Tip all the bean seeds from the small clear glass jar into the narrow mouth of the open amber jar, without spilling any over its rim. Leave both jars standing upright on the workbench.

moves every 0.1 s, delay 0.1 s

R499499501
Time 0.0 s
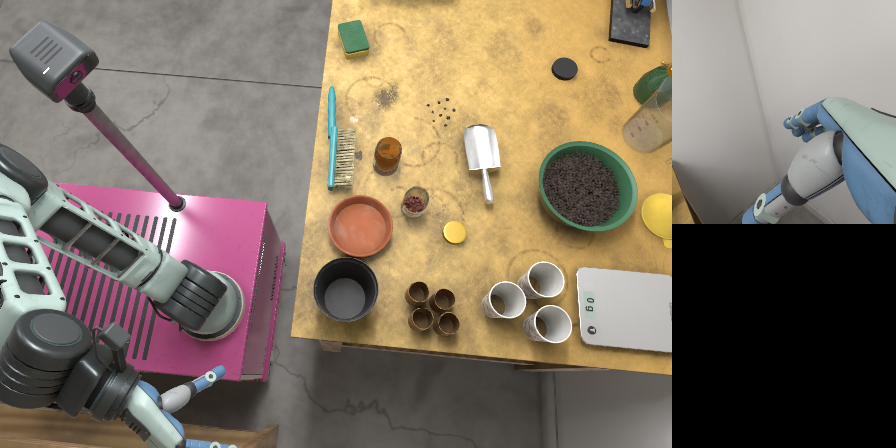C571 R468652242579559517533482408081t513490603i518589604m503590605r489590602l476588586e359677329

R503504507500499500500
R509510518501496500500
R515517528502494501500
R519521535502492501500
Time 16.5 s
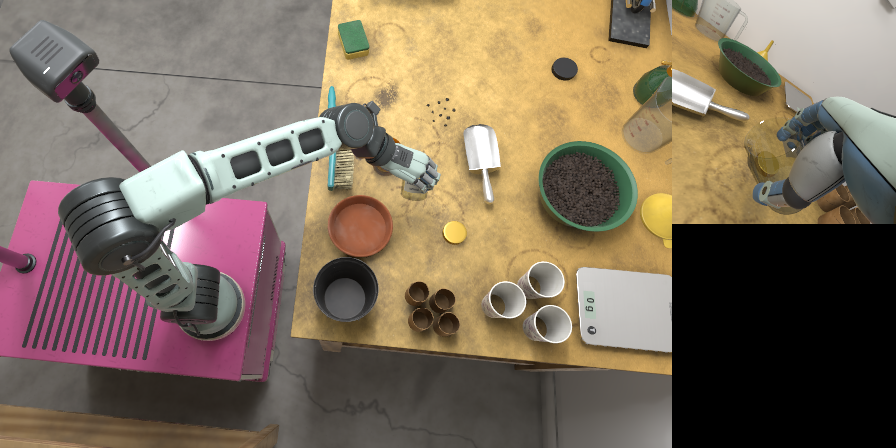C571 R542722353529596504590474465048t514510605i518570605m503571605r489569602l477564592e416660305

R501507494518503496500
R500508494518503495500
R500509494518504495500
R500510495518504496500
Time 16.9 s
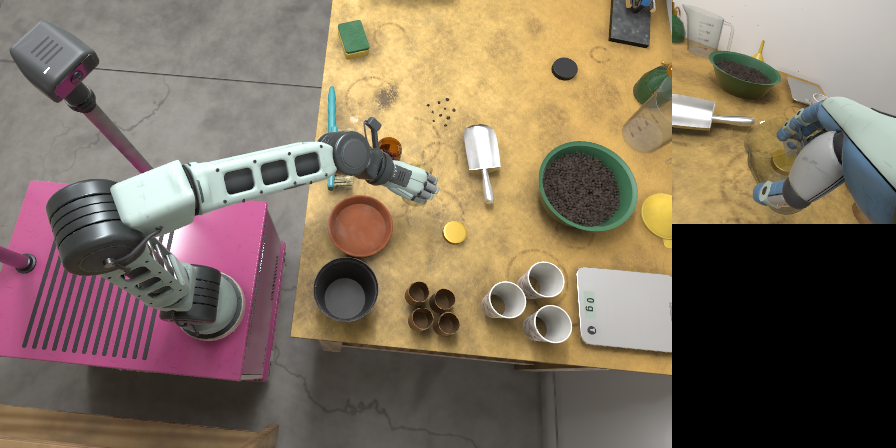C571 R543725351535590525587478456048t514510605i518570605m503571605r489569602l477564592e413660305

R500511495518504496500
R500512496518504496500
R500512497518504496500
R499512497516503496500
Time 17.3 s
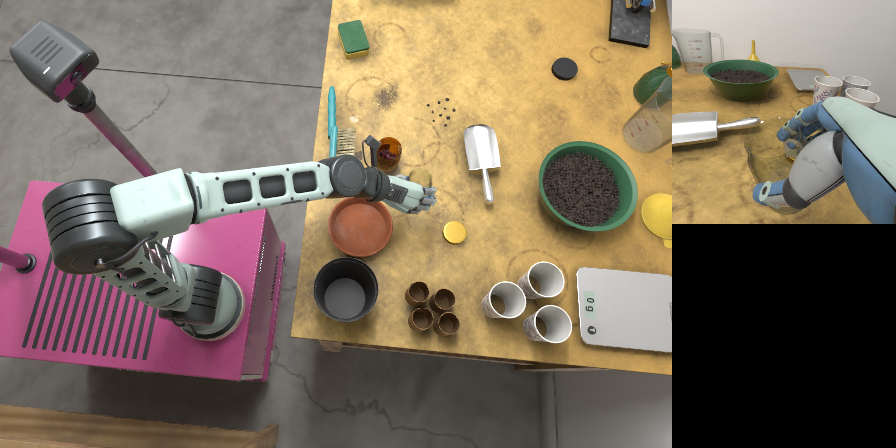C571 R544730350542578546583487446048t514510605i518570605m503571605r489569602l477564592e411660305

R498511498514503497500
R499510498512503498500
R499510498512503498500
R499516498509502498500
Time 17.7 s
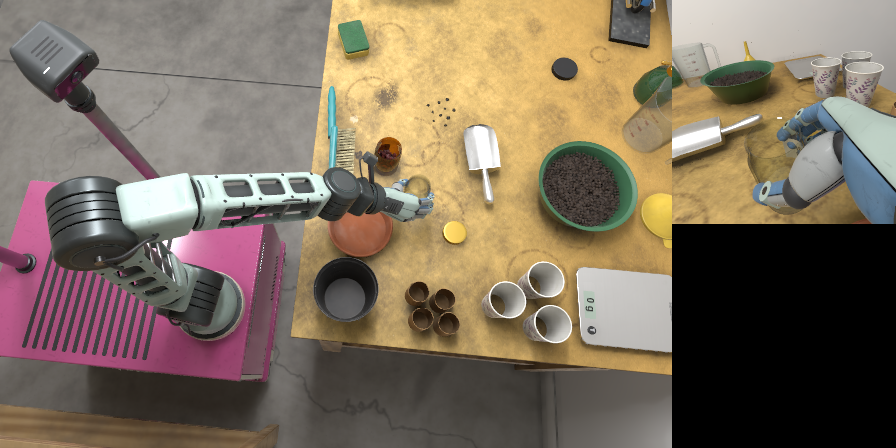C571 R544735349549564559580496440048t514510605i518570605m503571605r489569602l477564592e411660306

R499523499
R500523500
R500518500
R499510500
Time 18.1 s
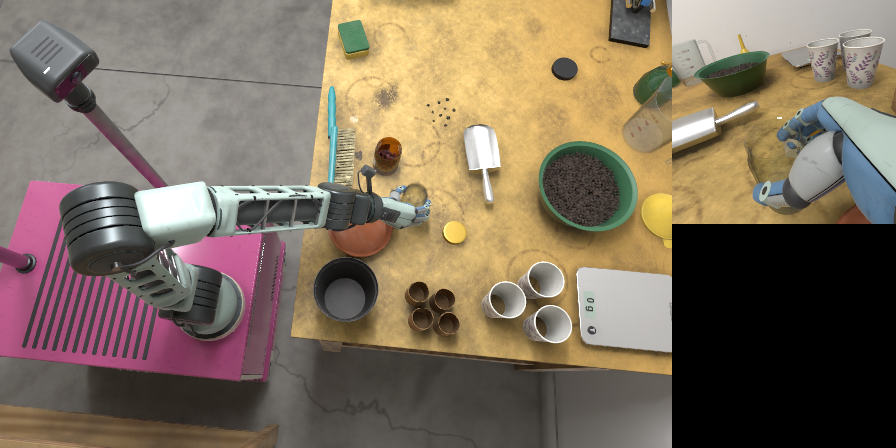C571 R544743349550561562579497439048t514510605i518570605m503571605r489569602l477564592e417660304

hold
hold
Rt501531492i499483497m500489498
Rt500514498i499492499m500495499r500498500
Rt500499500i500501500m500501500r500501500
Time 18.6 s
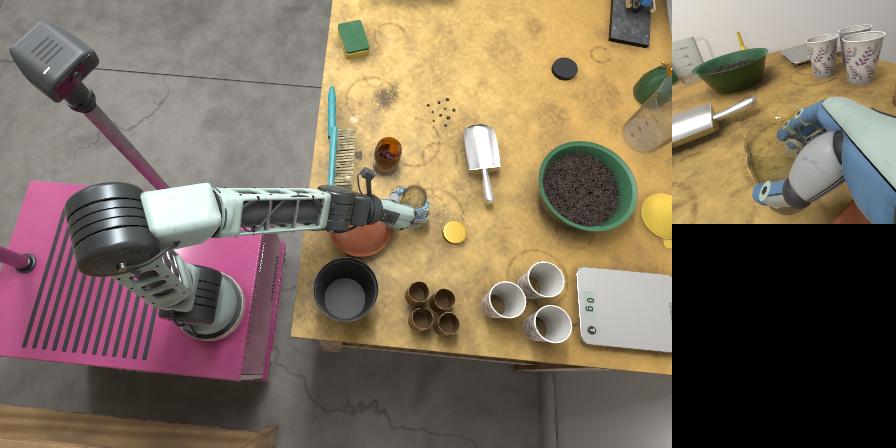C571 R544745349550561562579497439049t514509605i518570605m503571605r489569602l477564592e419660304

Rt500498500i500502500m500502500r500502500l500502500
Rt500498500i500503500m500503500r500503500l500504500
Rt500497500i500504500m500504500r500504500l500505500
Rt499490499i500509500m500509500r500509500l500511499
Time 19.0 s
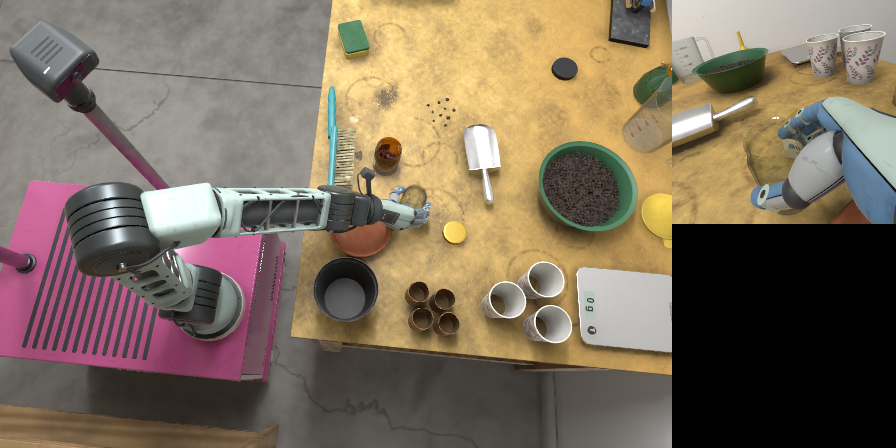C571 R544745349550561562579497439054t514506605i518573605m503573605r489571602l477567592e419660304

Rt499491500r500509500l500511498
Rt499494500i500504500m500503500
Rt499499500l500505498
Rt500498500i500502500m500501500r501503500l500504498
